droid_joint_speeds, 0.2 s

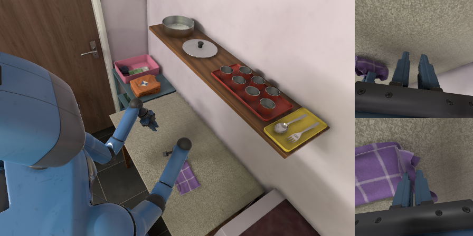R joints -32 30 77 10 -99 41, 535 111 71, 3 21 -98, 11 97 22, 11. L joints 28 12 112 26 -109 -71, 516 344 130, 38 -27 -88, 79 60 16, 20. Torso joints 664. Base. Camera 127 -370 1147, 41 52 -75, 83 -55 7

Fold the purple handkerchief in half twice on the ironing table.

[0.21, -0.23, 0.42, 0.28, -0.05, -0.12, 0.93, 0.00, 0.00, 0.00, 0.00, 0.00, 0.00, 0.79, 0.000, 0.000, 0.000, 0.00]
